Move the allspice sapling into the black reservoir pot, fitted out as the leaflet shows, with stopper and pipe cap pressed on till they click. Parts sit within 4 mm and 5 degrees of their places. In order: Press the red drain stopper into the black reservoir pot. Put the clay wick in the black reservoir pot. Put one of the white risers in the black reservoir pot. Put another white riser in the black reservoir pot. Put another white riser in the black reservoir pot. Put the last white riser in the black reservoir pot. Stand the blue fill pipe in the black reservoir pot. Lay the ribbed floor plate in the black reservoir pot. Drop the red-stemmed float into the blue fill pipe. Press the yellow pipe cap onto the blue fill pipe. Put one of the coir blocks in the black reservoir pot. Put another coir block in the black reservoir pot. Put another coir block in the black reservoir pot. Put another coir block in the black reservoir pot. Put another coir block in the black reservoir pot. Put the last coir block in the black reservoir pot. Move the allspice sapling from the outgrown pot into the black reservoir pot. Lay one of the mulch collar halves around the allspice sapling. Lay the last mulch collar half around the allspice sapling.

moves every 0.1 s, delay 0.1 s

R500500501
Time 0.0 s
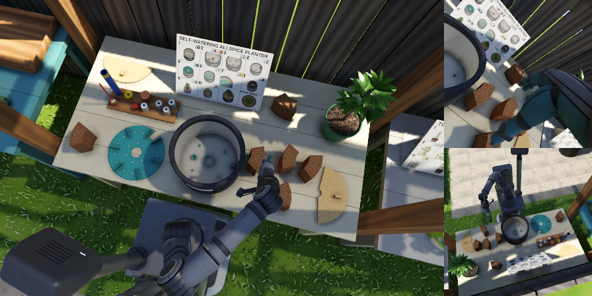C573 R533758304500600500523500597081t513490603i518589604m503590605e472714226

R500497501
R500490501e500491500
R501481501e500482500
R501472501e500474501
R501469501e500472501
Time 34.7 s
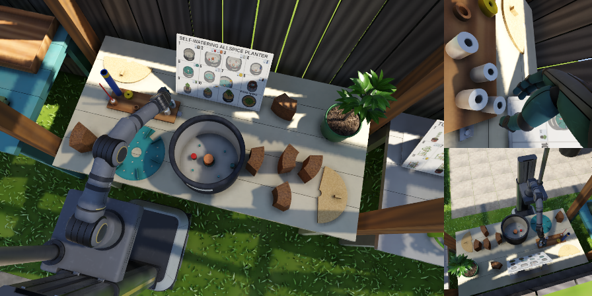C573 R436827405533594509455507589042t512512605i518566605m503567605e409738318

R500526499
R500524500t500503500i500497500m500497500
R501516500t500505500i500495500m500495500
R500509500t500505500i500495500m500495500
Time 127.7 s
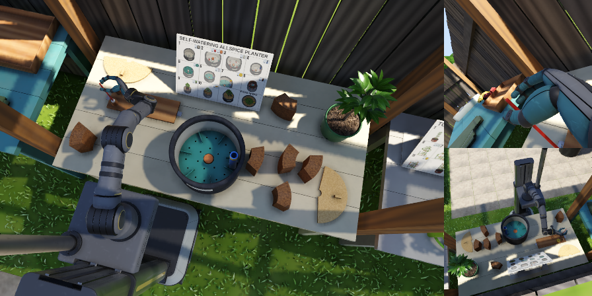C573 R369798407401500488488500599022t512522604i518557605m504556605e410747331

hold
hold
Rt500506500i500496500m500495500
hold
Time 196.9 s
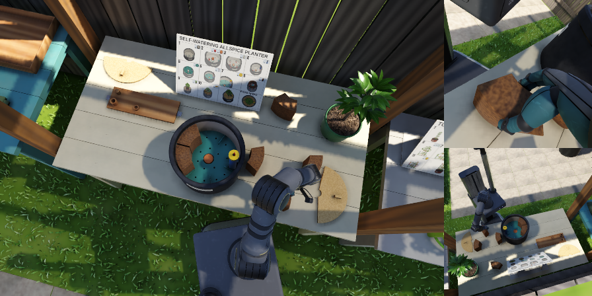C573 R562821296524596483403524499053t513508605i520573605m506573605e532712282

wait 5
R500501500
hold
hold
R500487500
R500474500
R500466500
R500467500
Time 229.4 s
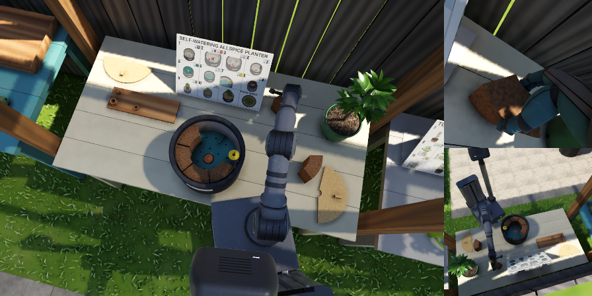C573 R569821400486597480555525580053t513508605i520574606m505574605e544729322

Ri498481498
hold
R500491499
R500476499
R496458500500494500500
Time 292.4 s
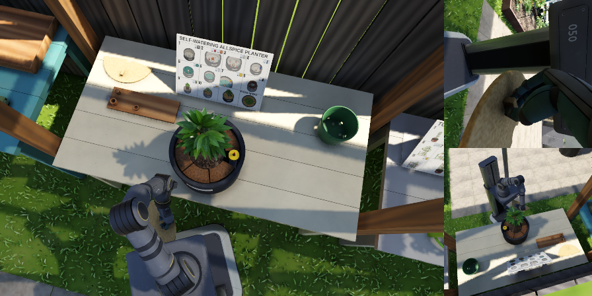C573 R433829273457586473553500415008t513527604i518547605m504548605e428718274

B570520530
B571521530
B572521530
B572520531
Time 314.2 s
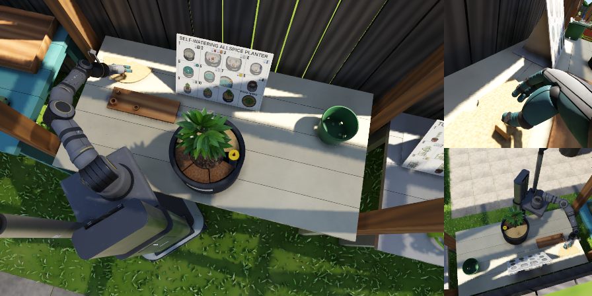C573 R377831448504585552600500491030t512518605i517560605m503561605e353755355

R488509499508513504500
R488512500508513504500
R489516500506511503500
R493519500
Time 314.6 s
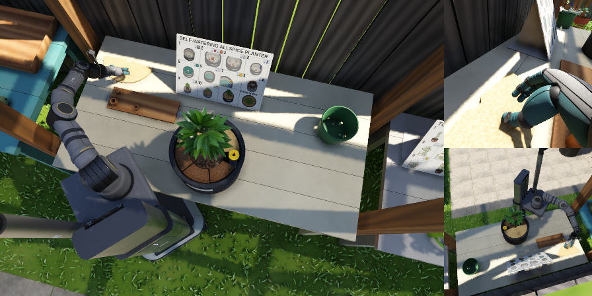C573 R374834448509581558597505478030t512518605i517560605m503561605e354762355

R497520500502503501500t500504500i500497500m500497500
R500515500t500506500i500495500m500495500
hold
R500503500t500505500i500495500m500495500
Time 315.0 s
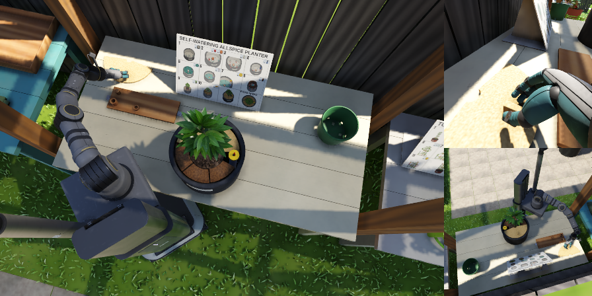C573 R372840448510580560596507474023t512522605i517557605m503557605e356767356

Rt500504500i500495500m500495500
Rt500505500i500495500m500495500
Rt500505500i500495500m500495500
Rt500505500i500495500m500495500
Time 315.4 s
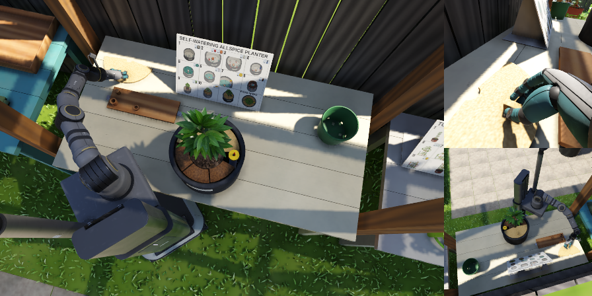C573 R372841447510580560596507474012t513527605i517551605m503552605e356767356

Rt500501500i500495500m500497500
Rt500504498i500498499m500499499
Rt501510497i500495498m500498499
Rt501514495i500494497m500498498
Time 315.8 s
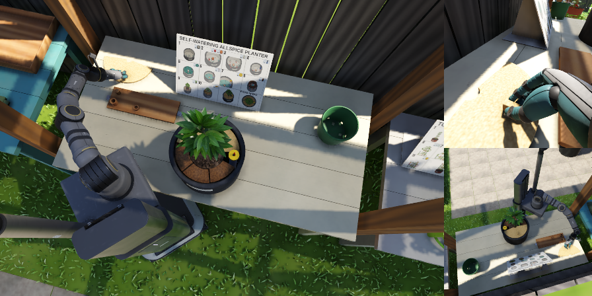C573 R372841447510580560596507474010t513527605i517549606m503550605e356767356

Rt501511497i500495498m500498499
Ri500494498m500497499
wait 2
R501484501
R502468500500499500500
R507449496500498499500
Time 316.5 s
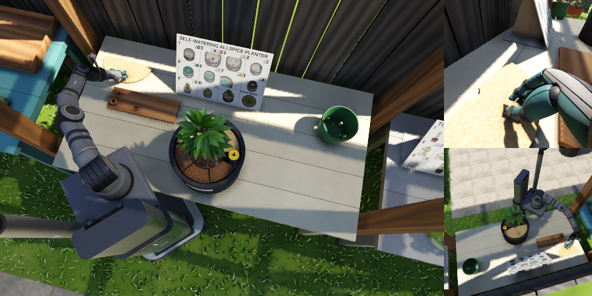C573 R372839448510580560596507474008t513529604i518549605m503550605e355764356

R514441490500496499500e483439485
R525441481500495499500e485433479
R534446474499495499500t501511496i499493497e490435475
R541451468499495499500t502513496i499492497m500496498
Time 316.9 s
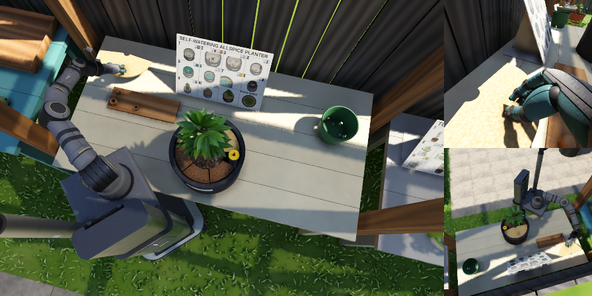C573 R377820444508579560598507479008t513529604i518549605m503550605e350743349

R545455466499495499500t502514495i499491496m501495498
R547457465499495499500i499491497
R548457465499495499500
R548457465499495499500
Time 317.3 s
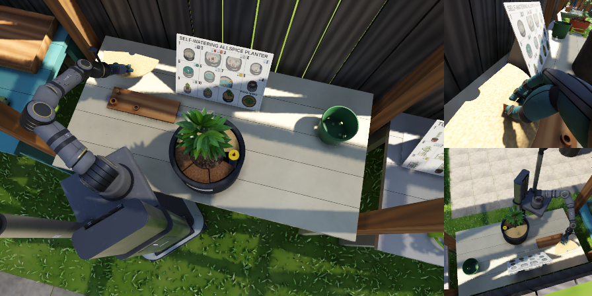C573 R392805434504580560599506485008t513530604i517549605m504550605e351725340

R547457465500495499500
R546458465500495499500
R545459467500495499500
R539466472499496499500
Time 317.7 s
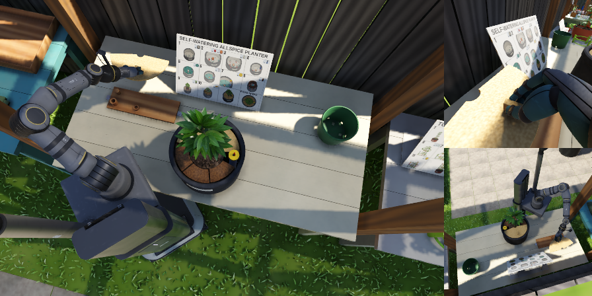C573 R407790422501579561600505492007t513530604i517549605m504550605e357711330

R530474478499497500500
R518485487
R508493494500499500500t501509498i500493498m500497499
hold
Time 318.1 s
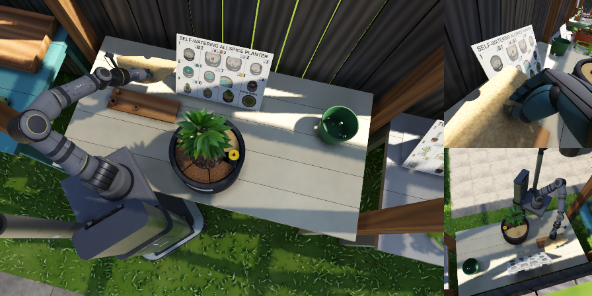C573 R417782415499580560600505495008t513530604i517549605m504550605e362705325

R501499500t501509497
hold
hold
B498501500
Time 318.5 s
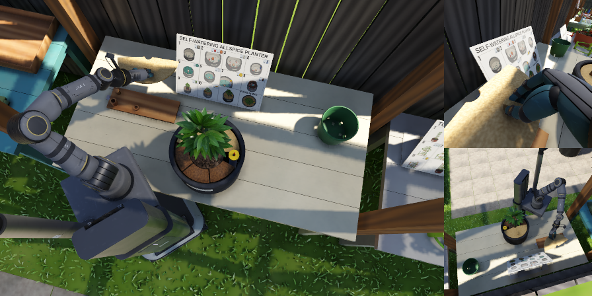C573 R417782415499580560600504496008t513529604i517549606m504550605e362705325

B492503499
B483506499
B474510498
B465514498
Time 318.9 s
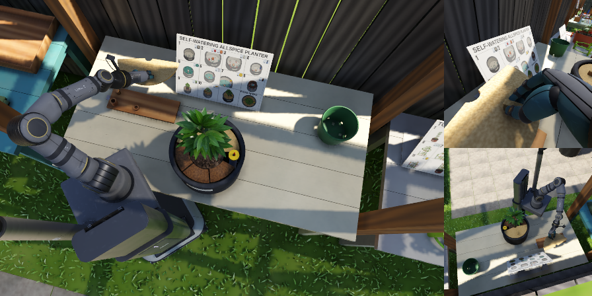C573 R418782411499580560600504495008t513529604i517549606m504550605e363705319

R500499499 B457517497
B450519497
B445521496
B440523496
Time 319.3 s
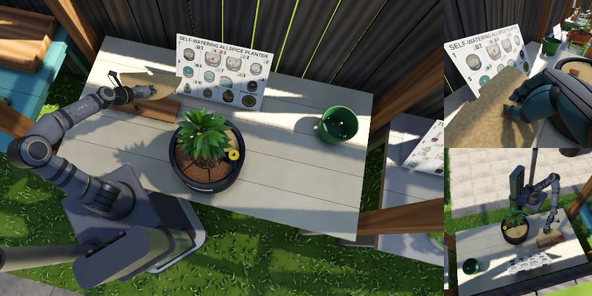C573 R423782391500580560600504495008t513529604i517549606m504550605e368705298

B436525495
B433526495
B432526495
B432525495
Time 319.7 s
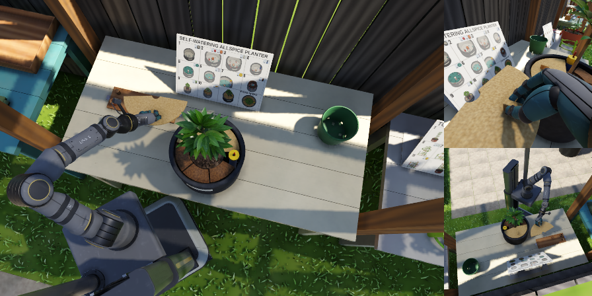C573 R430782362501580560600504493008t513529604i517549606m504550605e373705270

B434525496
B437524496
B442523496
B447521496
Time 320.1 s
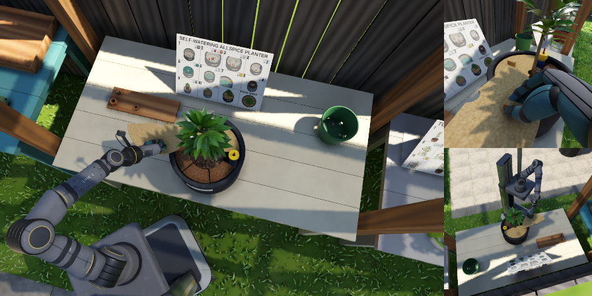C573 R437782333501580560600504492008t513529604i517549606m504550605e379705243

B453518497
B459516497
B467513497
B476509498
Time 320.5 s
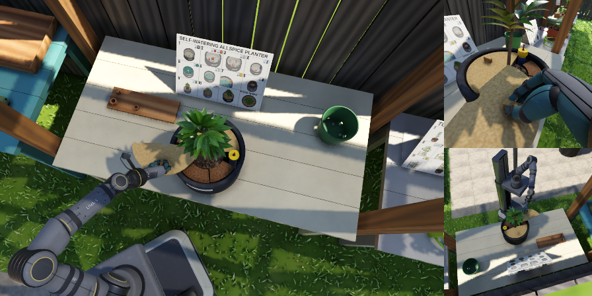C573 R441782314502580560599504491008t513529604i517549606m504550605e381705223

B486505499
hold
hold
hold
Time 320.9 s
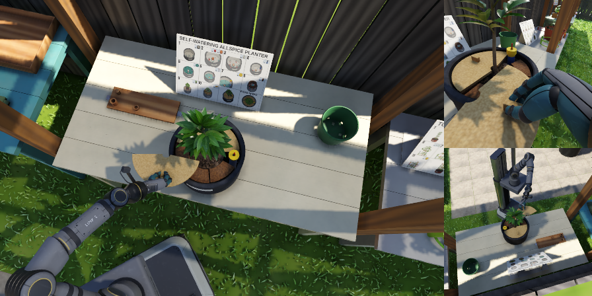C573 R442782309502580560599504491008t513529604i517549606m504550605e382705219

hold
hold
hold
R512499489500504500500
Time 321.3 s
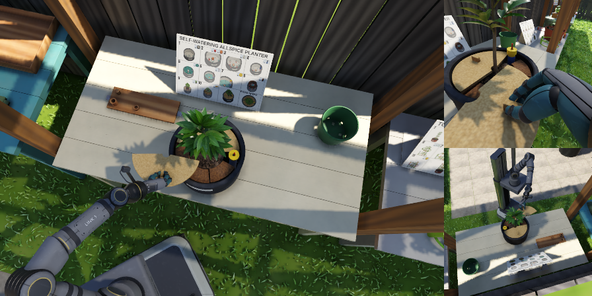C573 R442782309502580560599504491008t513529604i517549606m504550605e382705219

R526499479500508500500
R542499468500513500500
R551499462500515500500
R553500462500516500500
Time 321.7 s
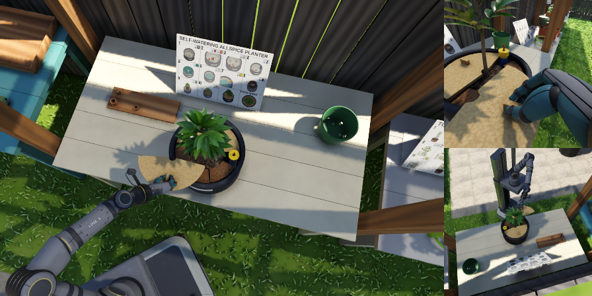C573 R452782303508580560598505481008t513529604i517549606m504550605e384704220

R551501468500515499500
R539503490500511499500
R527506512
R518508530i500492497
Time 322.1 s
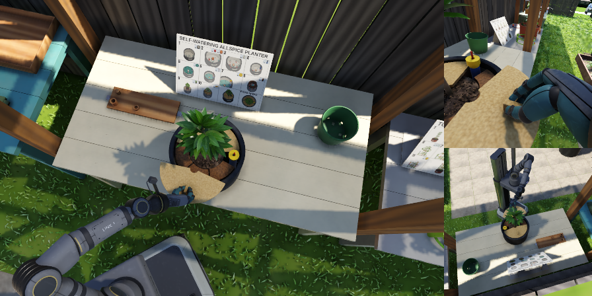C573 R468782296517580558594504467008t513529604i517549606m504550605e387705227

R514510536t501511496i500491496m500496498
R512509534t501512496m500495498
R510508529t501513496
R506505519i499491497
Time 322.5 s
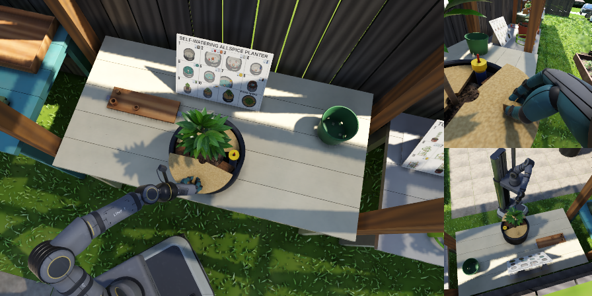C573 R473786307518580557594504465008t513529604i518548605m504550605e392710237

R503502509
Rt501511496i499493497m500496498
Rt501509498i499494498m500497499
R499500498501500500500
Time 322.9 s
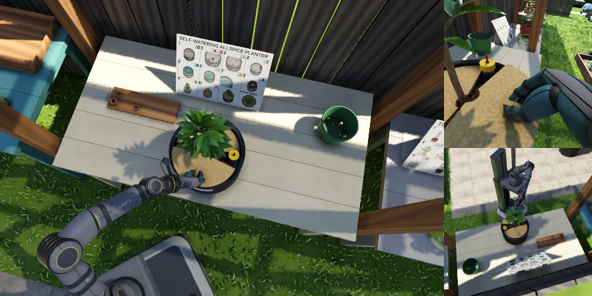C573 R475787311518580557594504465008t513529604i518549605m504550605e393711239

Rt501509497
hold
hold
hold
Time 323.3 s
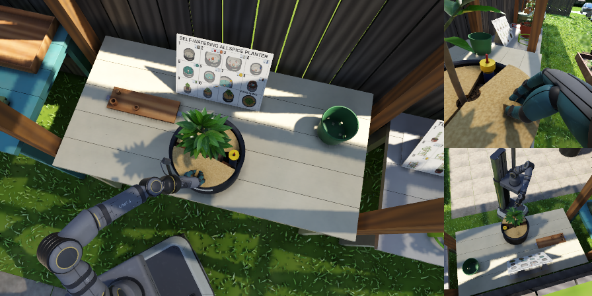C573 R474787311518580558594504465008t513529604i517549605m504550605e393711239

hold
R499499497
R498499496
hold
hold
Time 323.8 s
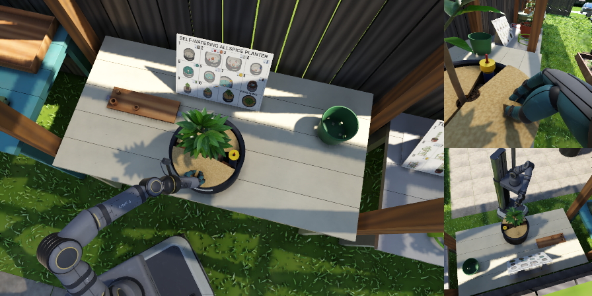C573 R474787311518580558594504465008t513529604i517549605m504550605e393711239

hold
R501501505501499498500
R503503511503498497500
R504506515503498496500
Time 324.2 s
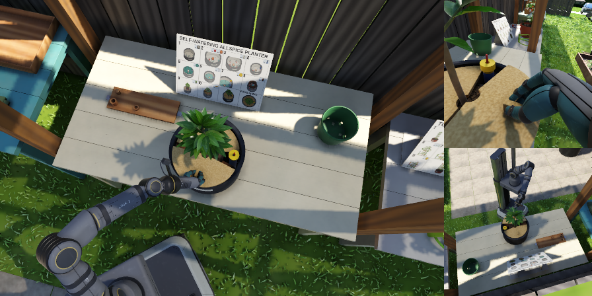C573 R475787313518579559594503466008t513529604i517549605m504550605e393713240

R504509513503499497500
R502512507502499498500
R501513501
R500510497
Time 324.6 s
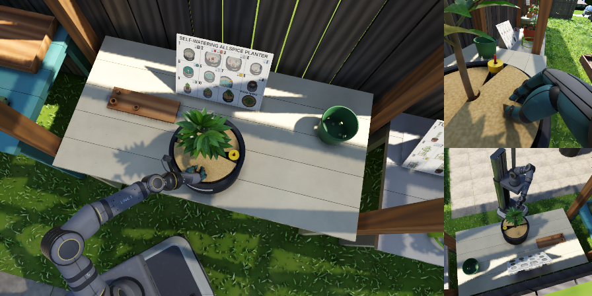C573 R476791316519577561595502468008t513529604i517549605m504550605e392717244

hold
hold
R499500498
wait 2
R499501498
